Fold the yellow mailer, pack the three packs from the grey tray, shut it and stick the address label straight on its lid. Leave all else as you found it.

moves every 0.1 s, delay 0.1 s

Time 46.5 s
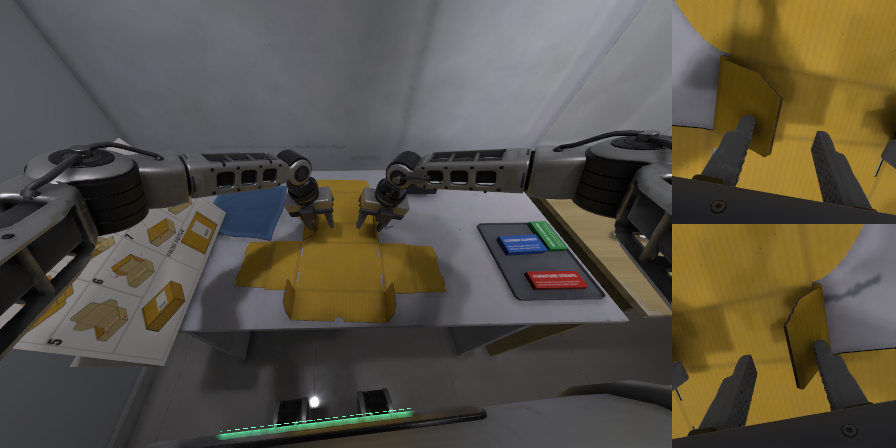C551 R524625348481598510598520497064e587545302 L488625350520598508598481494065e428547300 E495550

R531495467491501490500 L466495469492499510500
R534503460493500494500e527492485 L463503462494500506500
R537508461e534494478 L460508464
R544511469 L453511472
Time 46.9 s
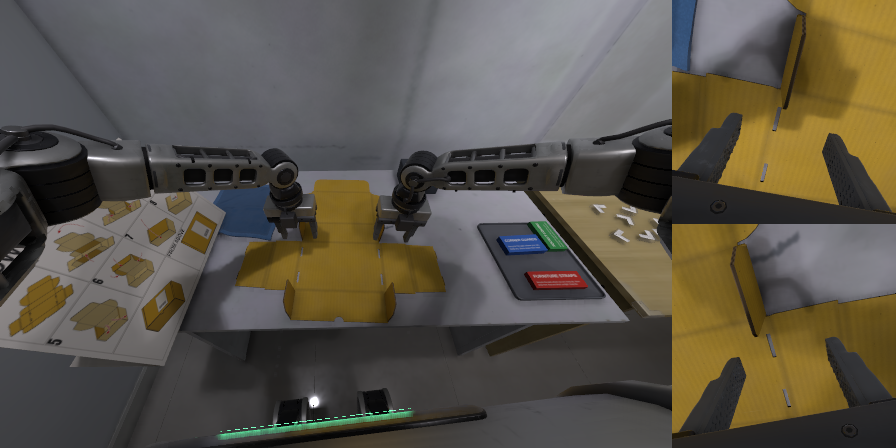C551 R537624334493600500600507495070e594540299 L473624337507600500600493495070e419541299 E495550

R550512477 L448511482e461497480
R553512482 L445512486e463498477
R551511484500500500500 L449510488e467499477
R532506489 L468507491
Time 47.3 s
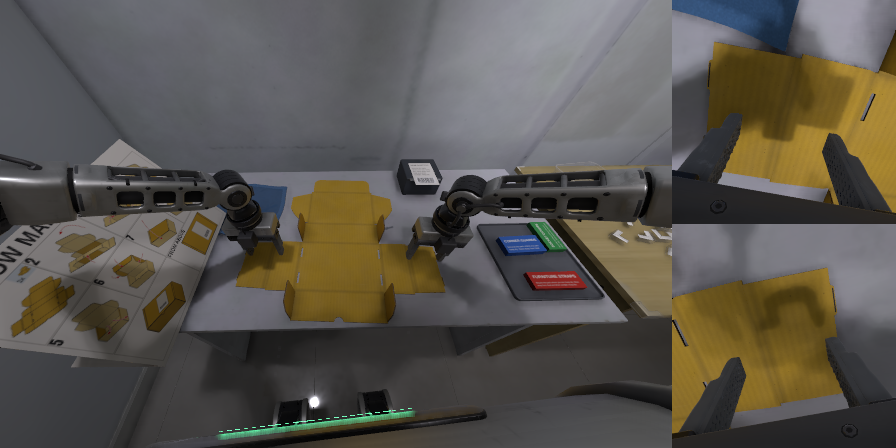C551 R559630324493600500600507495070e609539285 L450629329507600500600493495070e400540289 E495550

L489502497
hold
hold
hold
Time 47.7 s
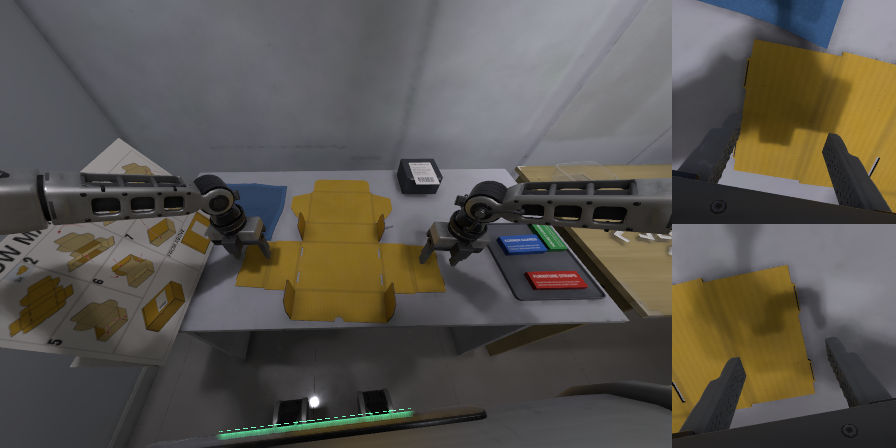C551 R564630322493600500600507495070e614539279 L445630328507600500600493495070e395540285 E495550

hold
R494515500 L496515499
R489528500 L492528498
R491522500 L494522498
R495507501 L500507500
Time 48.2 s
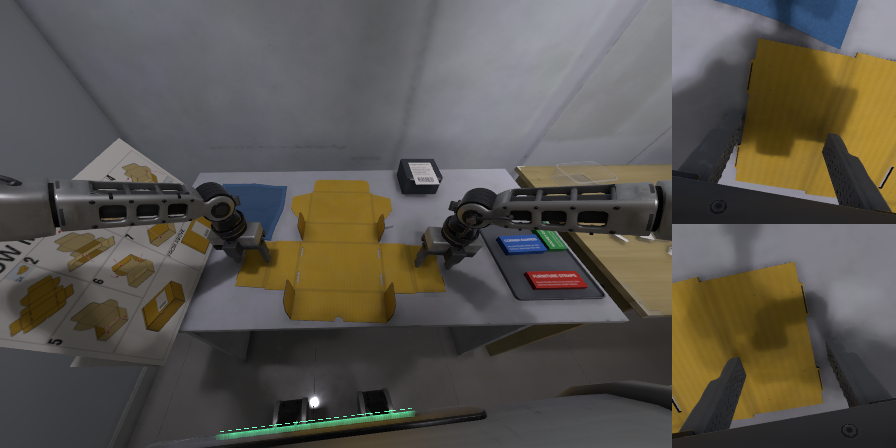C551 R562634322493600500600507495070e611542282 L444634328507600499600493495070e396543286 E495550

R493501501 L507502500500500500500
R488500500 L511501500
R490497500 L510498500
R494494500 L507494499
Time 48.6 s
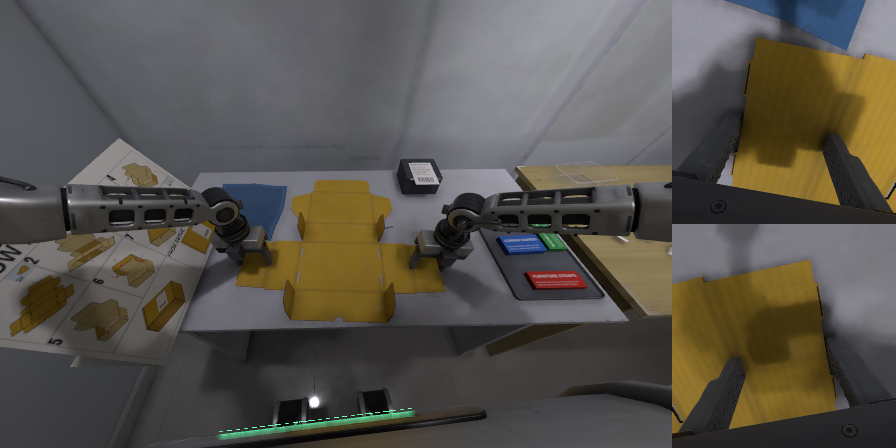C551 R559638322494600500600506495072e609543284 L444637328505600499600495496072e397544286 E495550

R494488501 L508488499
R493484501 L509484500
R490482501 L511483500
R488482501 L513482500e500488502
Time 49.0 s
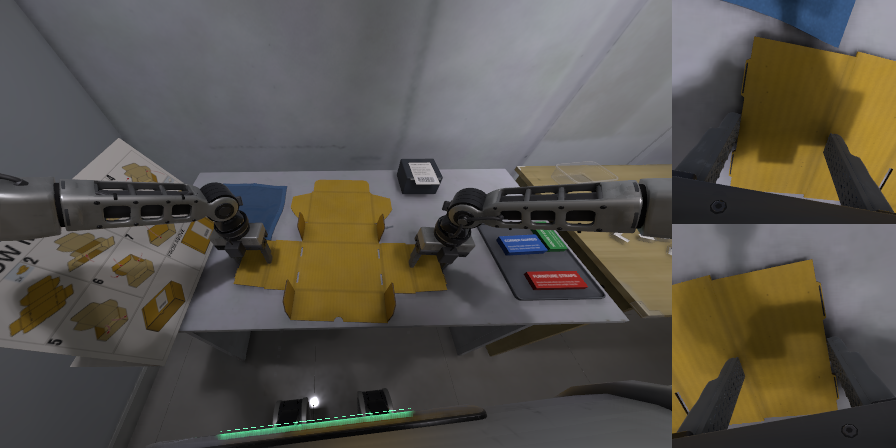C551 R559634322495600500600505495072e610541284 L445634328505600499600495496073e396542286 E495550

R486483500 L515482499
R484484501e498491504 L517484499
R481485501e496492506 L519486499
R480487501 L520488499
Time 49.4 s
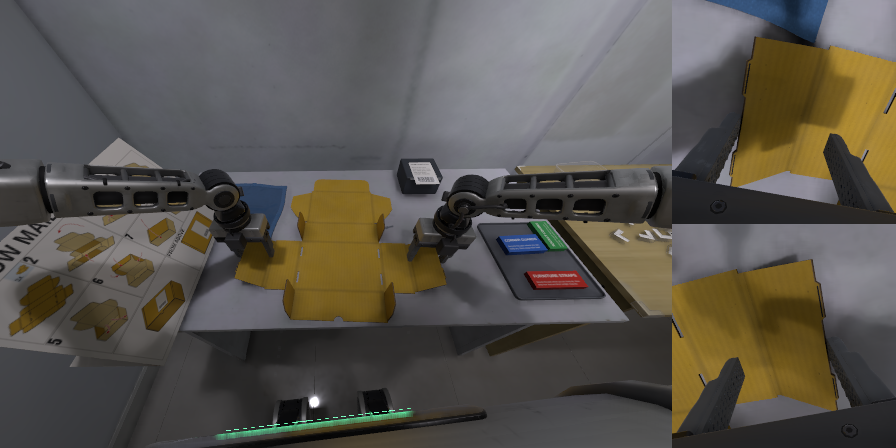C551 R556626323495600500600505495072e610538285 L448626328504600499600496496072e397537287 E495550

R479491501 L522491499
R479493501 L522493499
R478495501 L523496499
R479497503500499502492 L523497496501500498491
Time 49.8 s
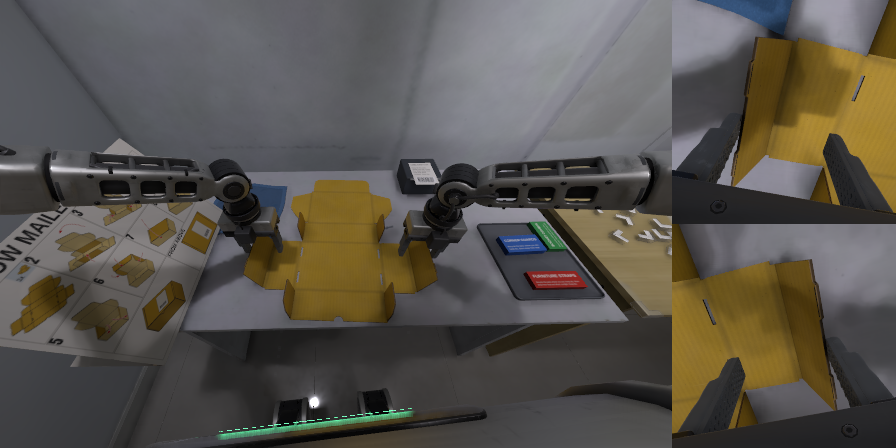C551 R548621323495600500600505494071e607537288 L455621328505600500600495496071e400535290 E495550

R480491512499499501500 L522492485507500498500
R481486525498499500481 L520487470513500500485
R481488536497500499500 L517489458519500502500
R481497543496500498470 L518497451522500502488
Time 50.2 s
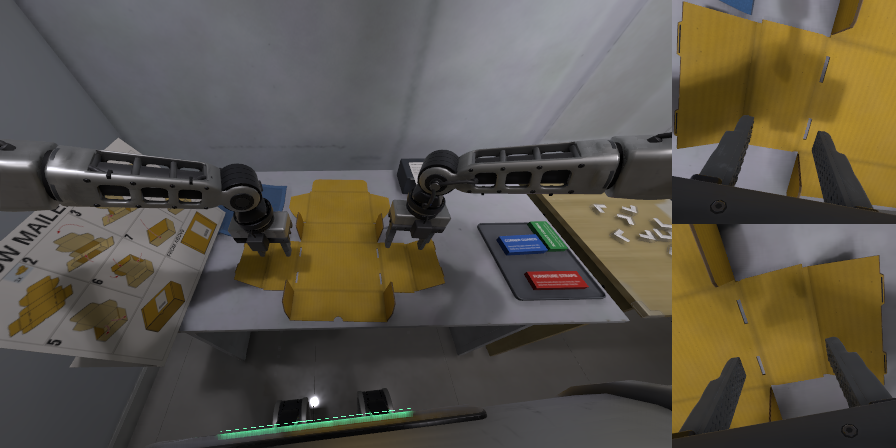C551 R540617328495600498600505495070e600536294 L464617320505599510600496495052e400533290 E495550

R481503546495500497500 L519503449523499502500
R482503543496500497500 L518503452523499501500
R489501526 L513500471515499500500e521521511
L505499491
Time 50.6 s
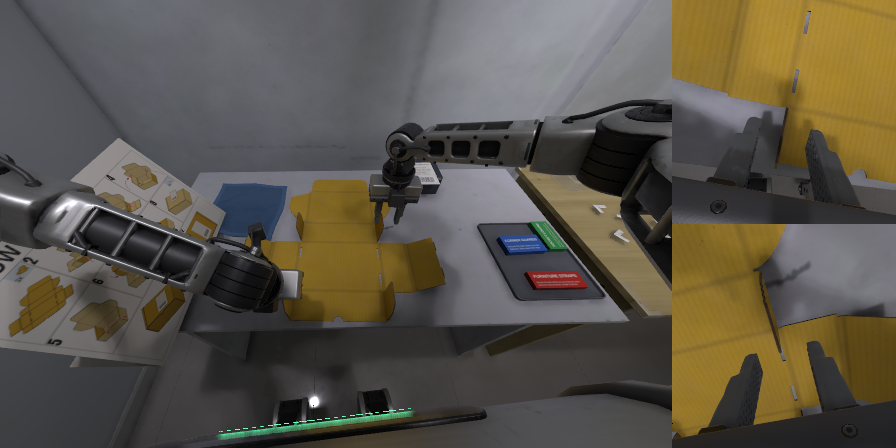C551 R532616347499600491600501495040e582539305 L471617299502591542600501495040e405541292 E495550

R501500501 L501500500501500500500
L500500501
hold
R500503501500500500486 L500503501502500500486
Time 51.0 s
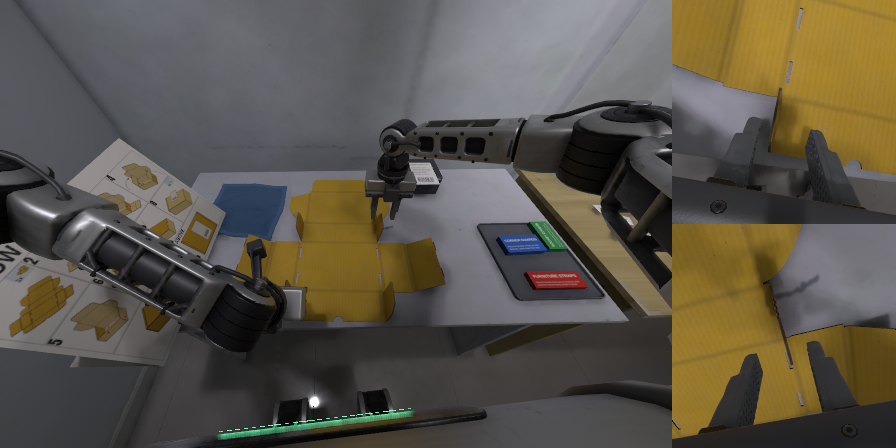C551 R531617349499600491600500495040e580539306 L473617296502588547600500495040e408542294 E495550

R499516501500499500500 L499519501512499500500
R497529501500498500492 L498534500522498500489
R497526501 L500528498519499499500
R499513501500500500482 L501513498508500499482
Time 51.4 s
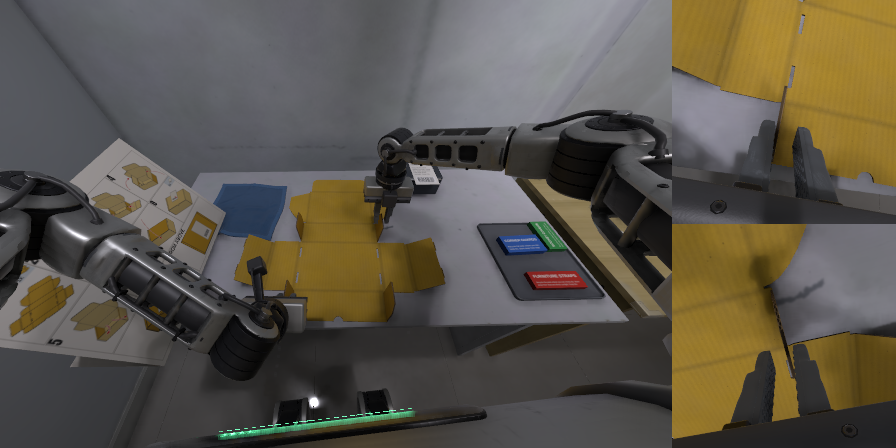C551 R531623350499600491600500496018e578543306 L472624297501579561600501497018e412553293 E495550

Le499506497
R500501500501500500500
R500500498507500499500 L499499505489500501500e485494495
R500499495514500499500 L499495510476500501500e475477496
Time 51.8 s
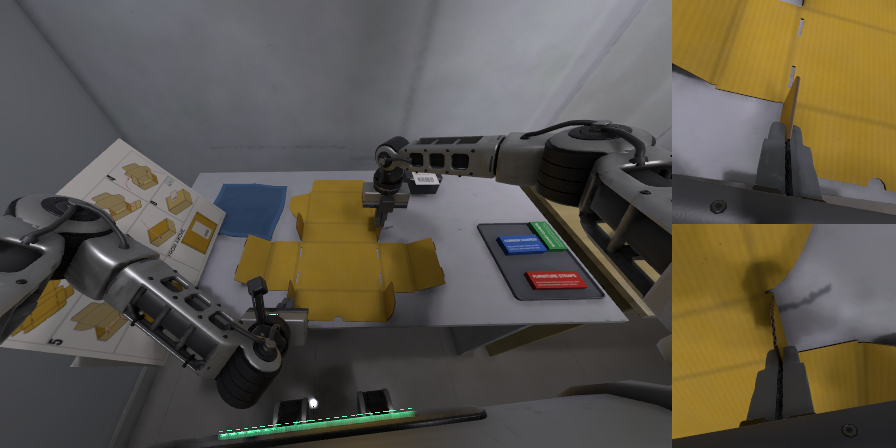C551 R530626350500600491600500497002e577544306 L472627296502574567600500497002e413558292 E495550

R500498493518500500500 L499495513469500501500
R500499492518500500500e520489493 L499496514468500501500
R500500492518500500500e516491494 L499498514468499501500
R500500492518500500500 L499499515468499500500
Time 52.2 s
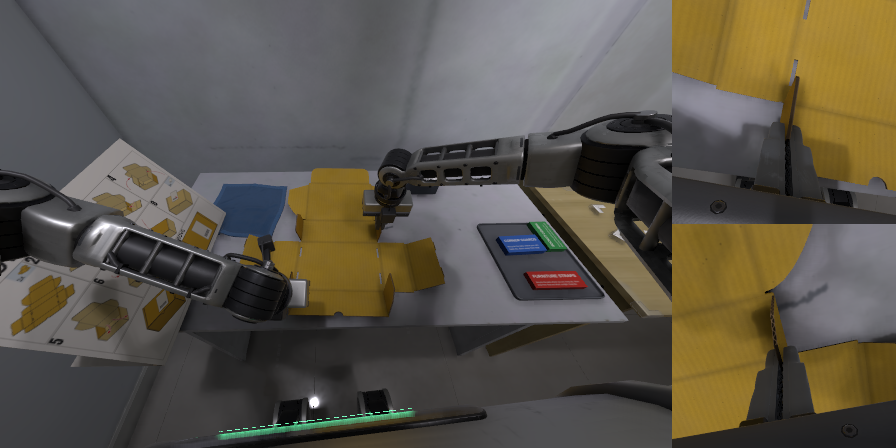C551 R530625348501599516600499496002e584540304 L472624301500594533600501496002e406546292 E495550

R500501491518500500500 L499501516468499500500
R500501491518500500500 L500503518469499500500
R500502491518499500500 L500505517470499501500
R500503491518499500500 L500507517471499501500
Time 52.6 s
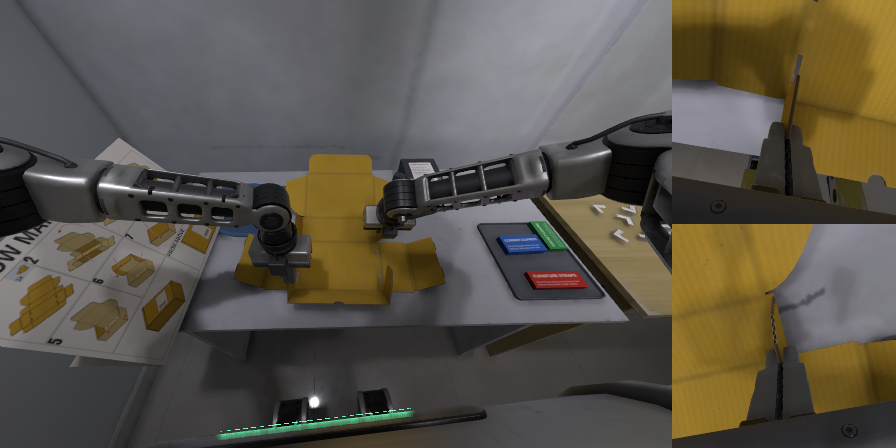C551 R530624344502590543600499496002e589540302 L472622308499599485600501496002e409541295 E495550

R500503492515500500500 L501509514476500500500
R500504493512500500500 L501509510481500500500
R498504493510500500500e491500505 L501510508484500500500
R499504495508500500500e478481515 L501509506487499500524e530512503
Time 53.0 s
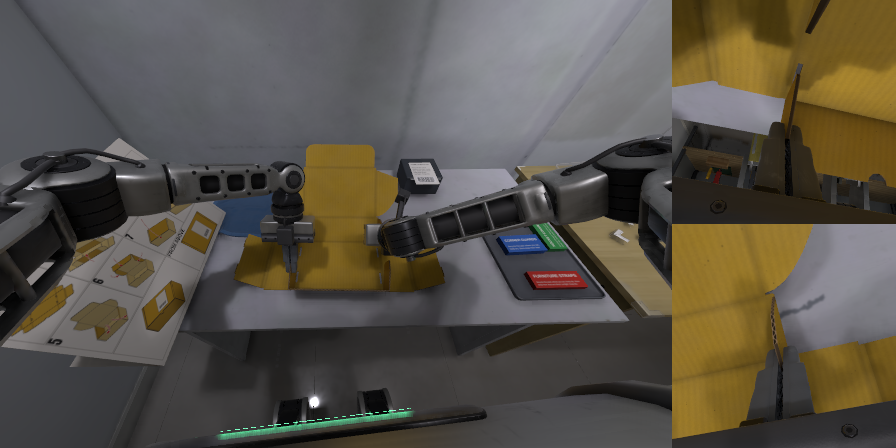C551 R530624341502577564600500496002e591546300 L473623314497586448600501496002e424549299 E495550

R500503497e482480513 L501507503493499500500e517505501
Re493490505
hold
L501499505504500499500
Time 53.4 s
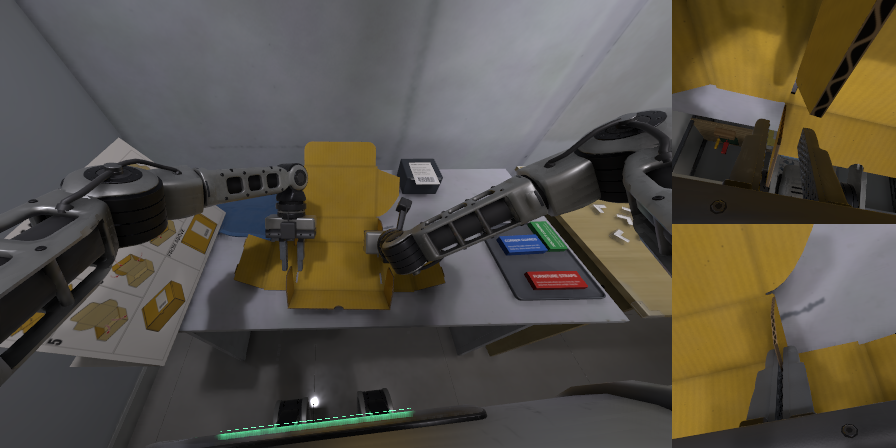C551 R530624339503572569600500497002e585540304 L473625315497578437600501497026e432552299 E495550

R501503499500500500500 L500500520513500499500
L500499533521500500504
L500499538523500500500
L500499539524500499500
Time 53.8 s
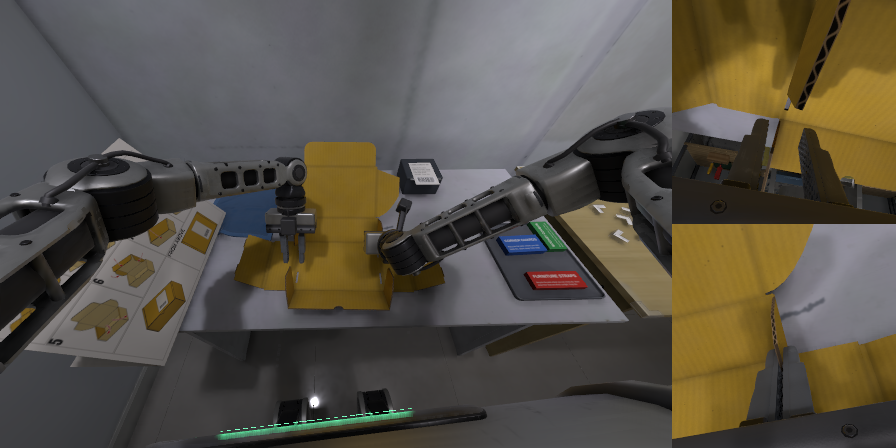C551 R530625340502572570600500497002e584540304 L473625323498588452600500497030e430549300 E495550

L500499539524500499500e491485501
L500499534521500499500
L501500519512500500500
L500500505504500500503
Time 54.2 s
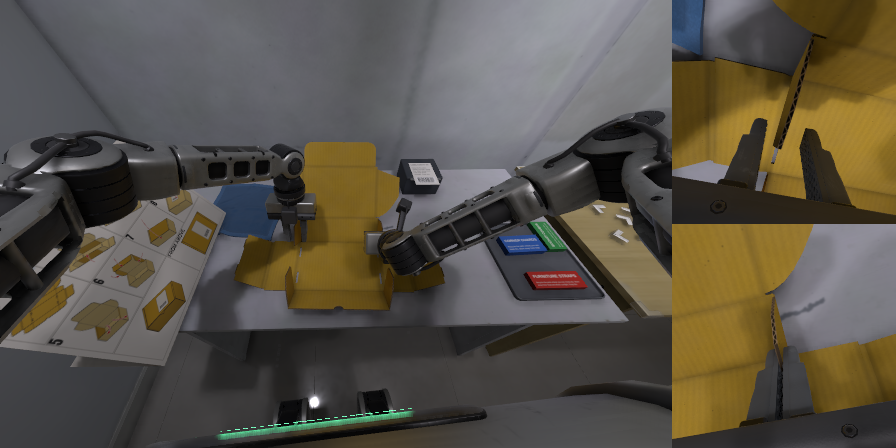C551 R530625339502572570600500497002e584540304 L473625339499599484600500496030e426543300 E495550

hold
L500500500
hold
hold
hold
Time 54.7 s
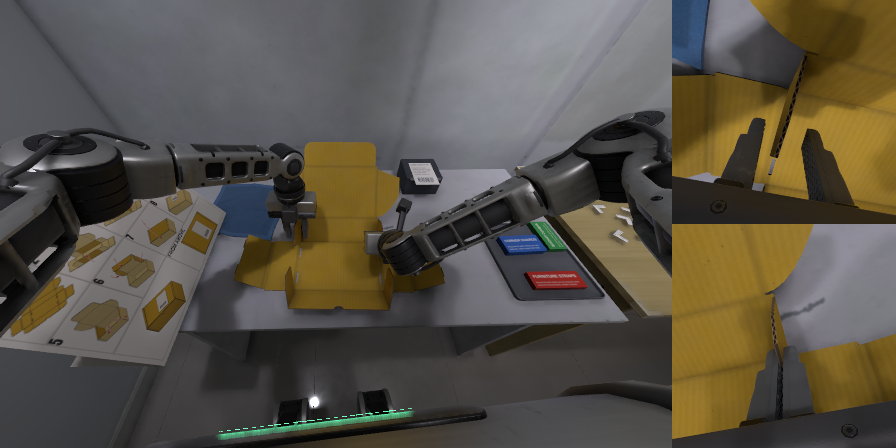C551 R530625339502572570600500497002e584540304 L473624340499599488600500496033e426543300 E495550

hold
hold
L500501500
L500502500
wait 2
L500500502501499500485
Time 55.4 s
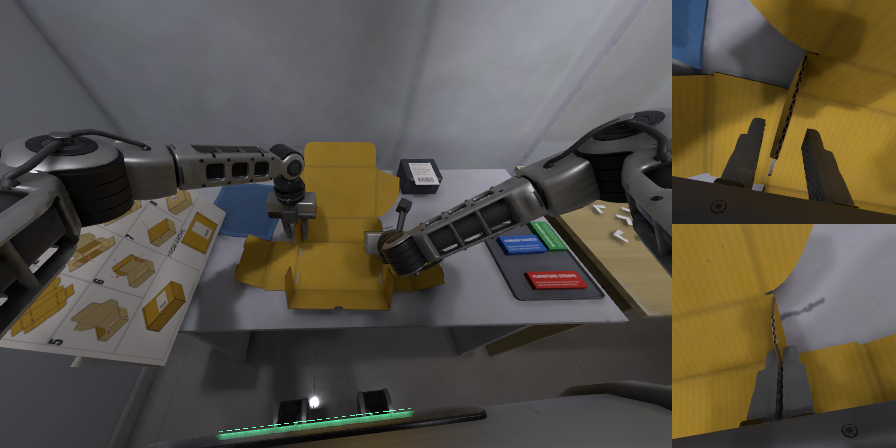C551 R530625339502572570600500497002e584540304 L473625340499599488600500496033e426543300 E495550

L501500503501499500467
L501500503
R500503499499500500524
R500502499
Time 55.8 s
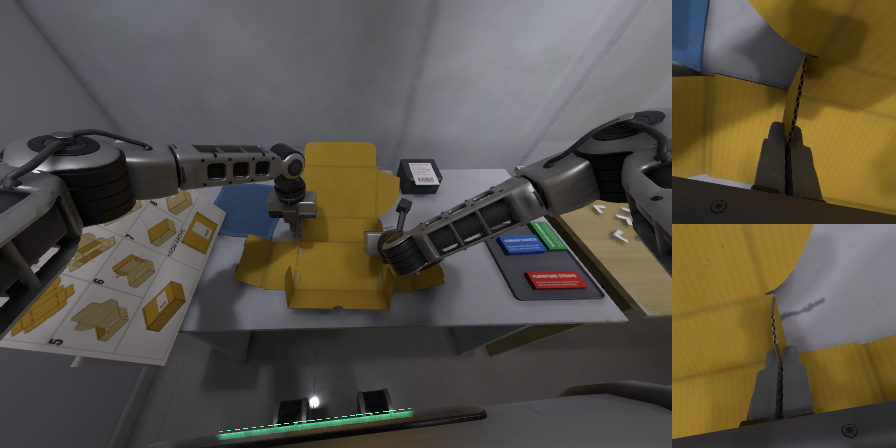C551 R530625340502572570600500497002e584540304 L474625341499599488600500497002e427543300 E495550

R500501500500500500500
hold
R500500496
R499499477e489491506
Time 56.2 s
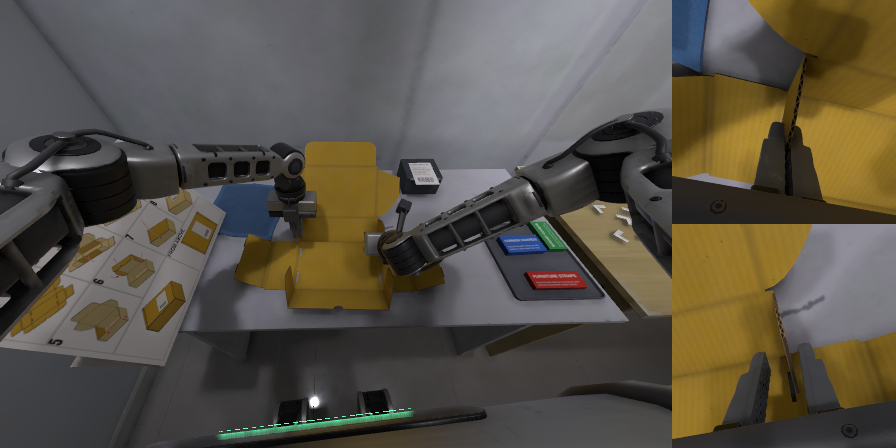C551 R530625339502572569600500497026e584540304 L474625341499599488600500497002e427543300 E495550

R499498456499500500500e474482512
R499496446498500500500e467482513
R500497445e466494510
R500498445e470509507
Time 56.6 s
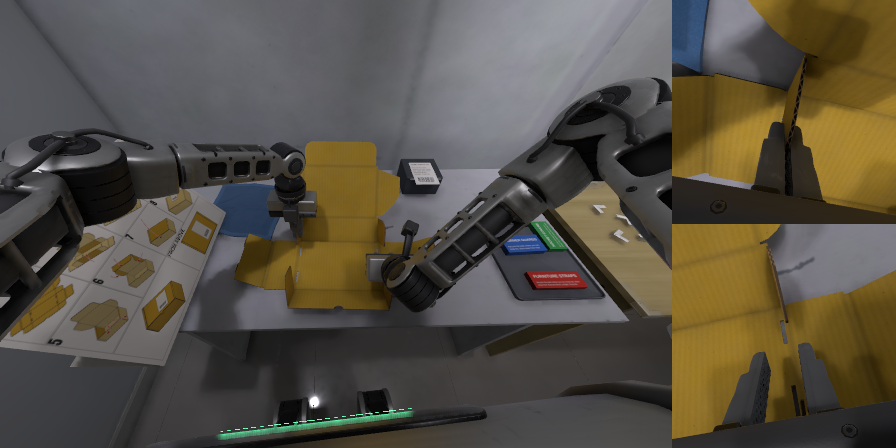C551 R529624320502573568600500497026e576535308 L474625341499599488600500497002e427543300 E495550

R499498448498500500492e476518503
R499498466
R499499486499501499481
hold
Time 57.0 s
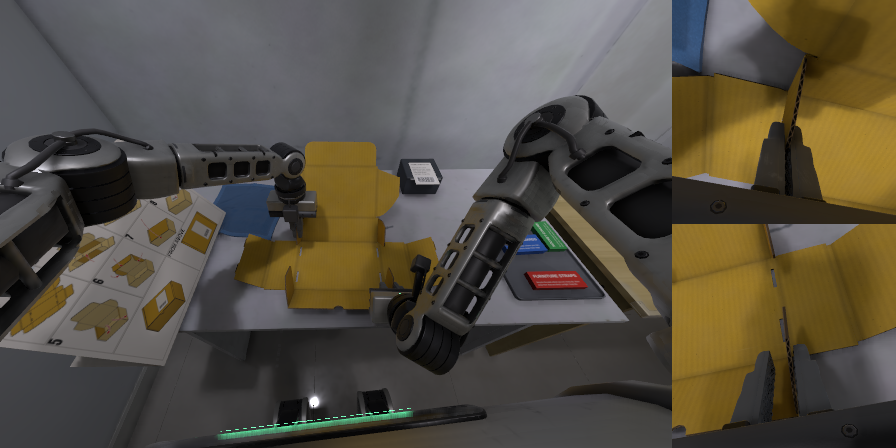C551 R529623302502574567600500497005e566539310 L474625341499599488600500497002e427543300 E495550

R500501501498500500500 L500501500503500500500
R501501506488500500500e523482497 L499503497511500500500
R502501512478500500500e548473491 L499504493519500500500
R502502515472500501500e555478484 L499506491523500499500
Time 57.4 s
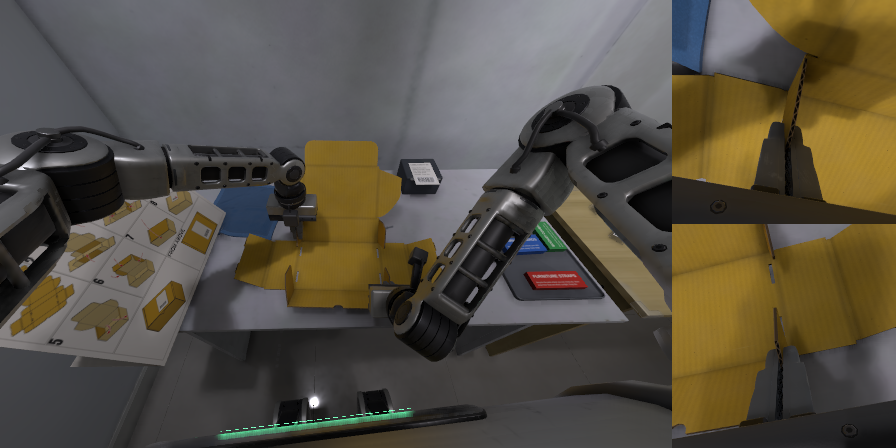C551 R528623304503582557600499497002e569537310 L474625340499600499600501497002e424542300 E495550

R502503515472500501500e546490483 L499507491523500499500
R501505515472500500500e532501486 L499508492522500500500
R501507514472500500500e517505492 L499509492522500500500
R501509514473500501500e504505498 L499510492521500500500
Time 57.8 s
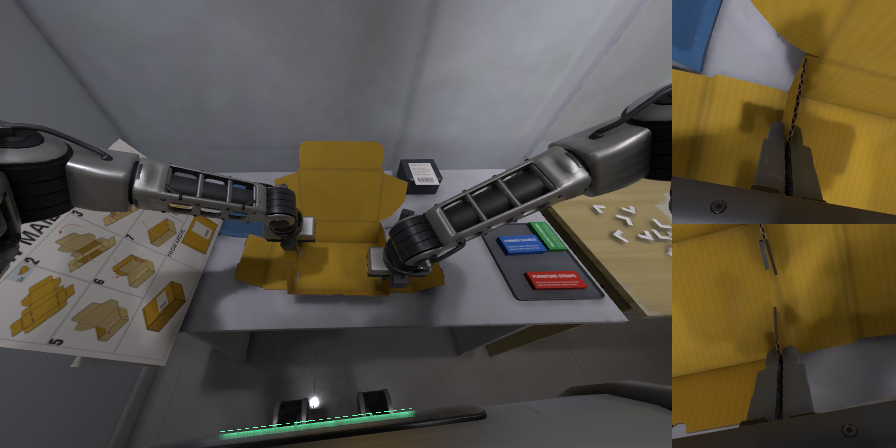C551 R529623310501598517600499497002e588530303 L473628336500594534600501497002e416538298 E495550

R501510514473500501500 L499510493520500499500
R501512514474500500500 L500508495516500499500
R501512512476500500500 L500506497512500500500
R500509507486500500500 L500506498509500500500
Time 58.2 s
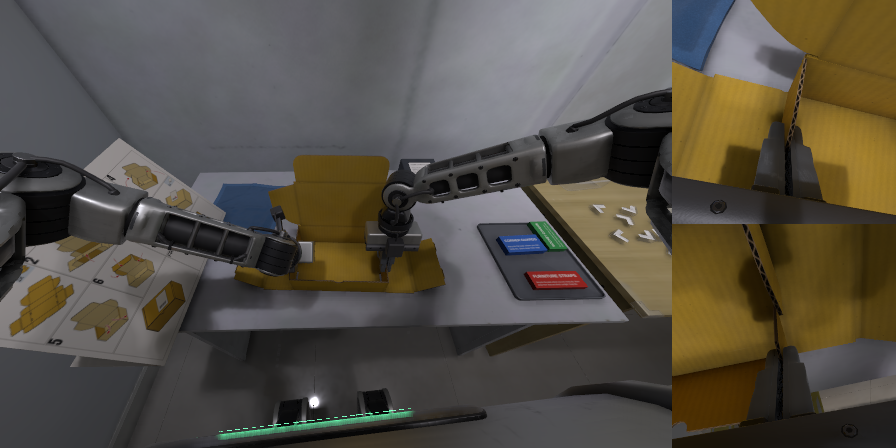C551 R529626316500597475600500497002e586534304 L473630333502580560600500497002e413546296 E495550

R500506503495501501500 L501507497509500499500
L501507497506500499500
L501508496503500500500
hold
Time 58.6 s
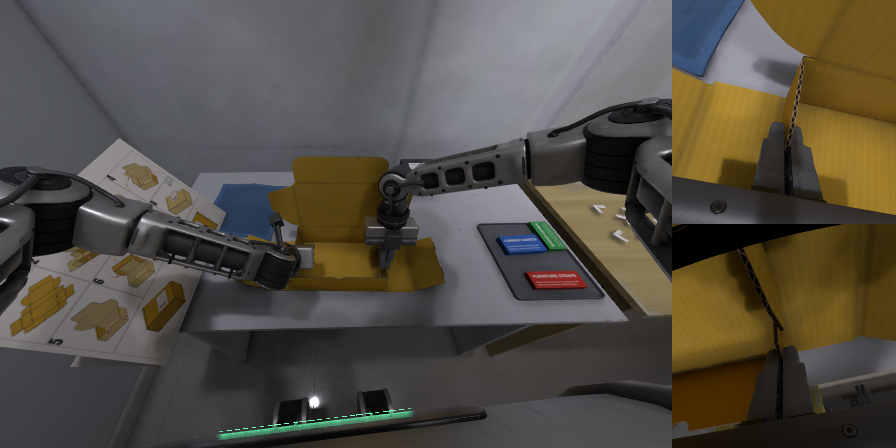C551 R529627317499594467600500497002e584537305 L473630334502574567600500497003e413549295 E495550

hold
R499505500500500500520
hold
R500503501
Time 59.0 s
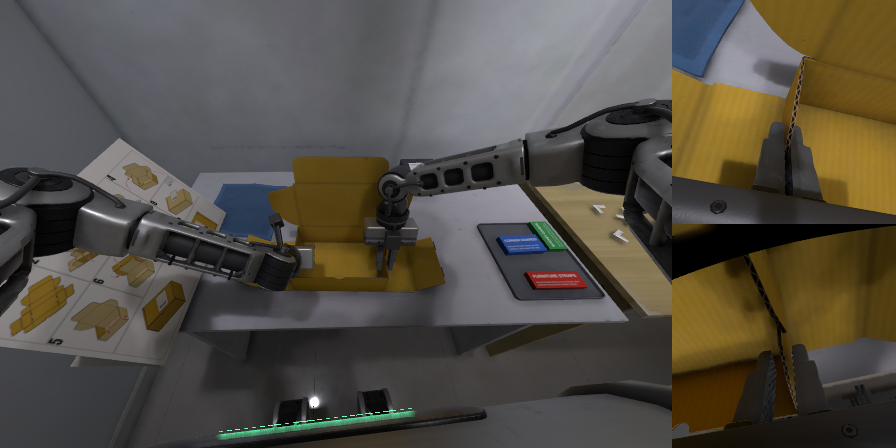C551 R529627317499594467600500497022e583538305 L473630334502574567600500497002e413549295 E495550

hold
R501495501502500500500
R503476502507501501500
R509459504512501501493
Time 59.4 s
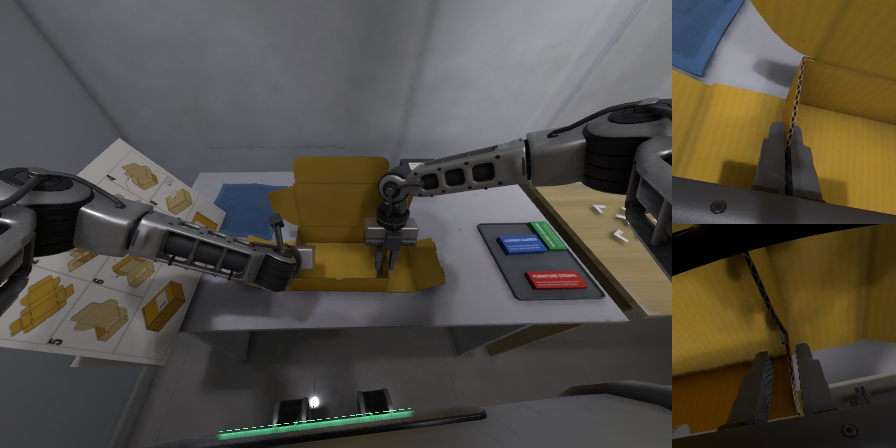C551 R529626317499595469600500497022e584537305 L473630333502574567600500497002e413549294 E495550

R526467509514500501500
R544486514514500501495
R553497517514500501500e542492468
R554500518514500501497e538495466
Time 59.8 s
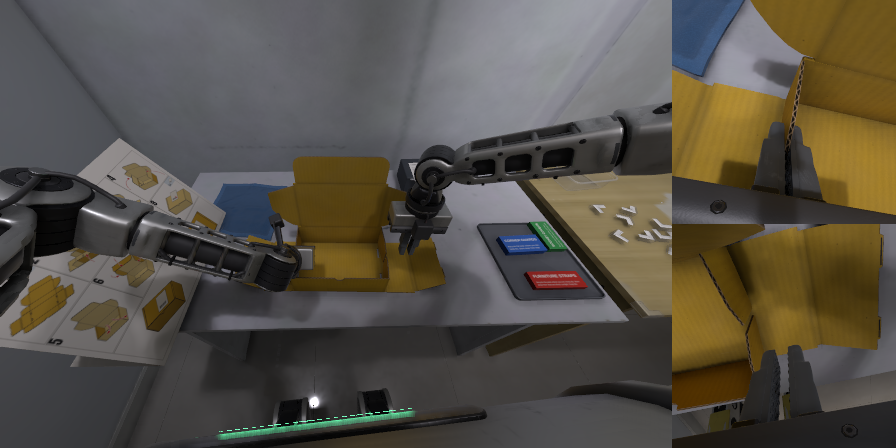C551 R543614321497599490600503497009e598528296 L473630333502574567600500497002e413550294 E495550

R553501518514500501500e538504461
R551505517513501501495e535513460
R540521512509501501500e519515475
R525538508506500500500e504513494
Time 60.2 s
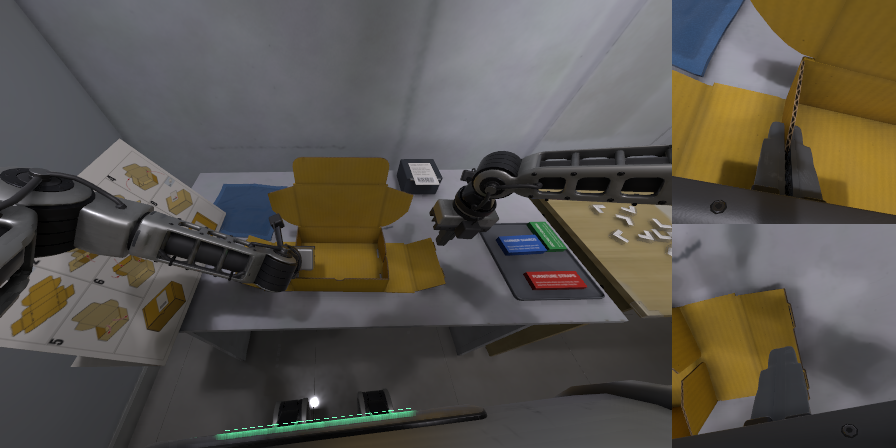C551 R565617328495599510600505496000e614530280 L473631334502574567600500497002e413550295 E495550

R512550505
R504551502501500500500
R500533500
R499511499
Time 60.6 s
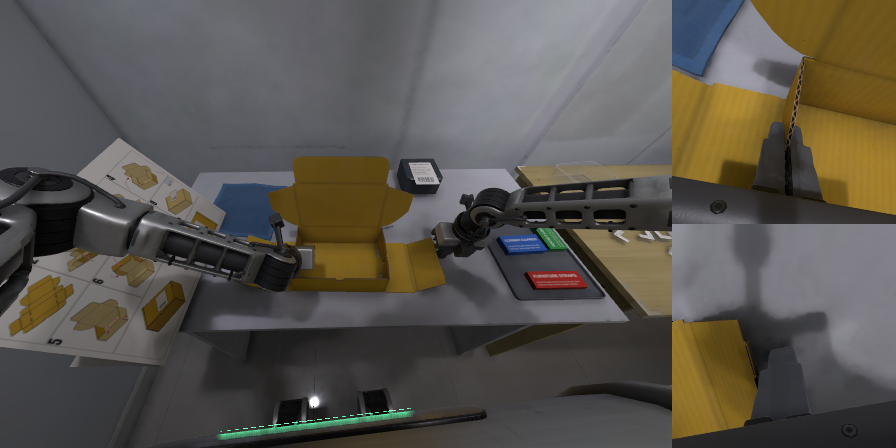C551 R570636329495599514600505497000e613536281 L473630333502574567600500497002e413549294 E495550

hold
hold
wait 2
R500500501
R500501502
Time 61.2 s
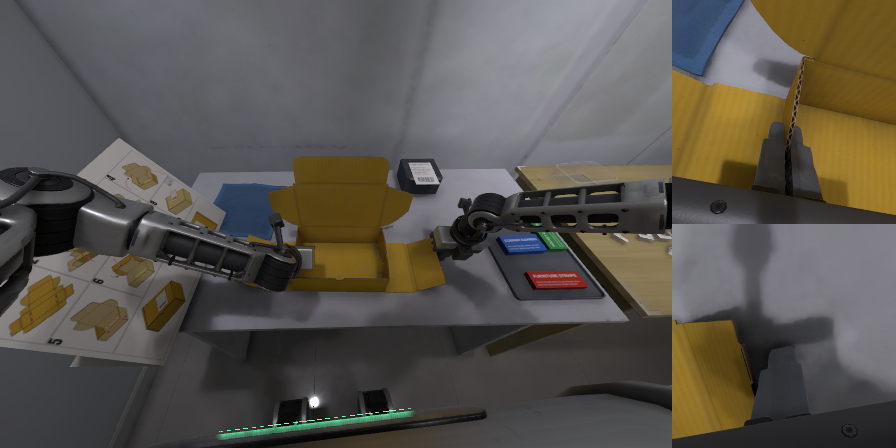C551 R570637329495599514600505497000e612537282 L474630333502574567600500497002e413549295 E495550

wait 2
R500500500
hold
R490500500500500502500
R472501499500499506500
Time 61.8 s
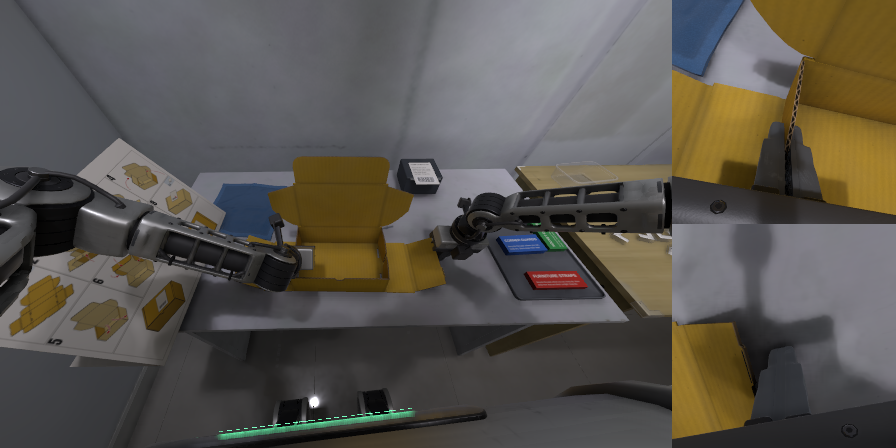C551 R570637330495599514600505497000e612538282 L474630333502574567600500497002e413549295 E495550

R461501499500498510500
R461501500500498515500
R472500501500498514500
R486499501501499508500
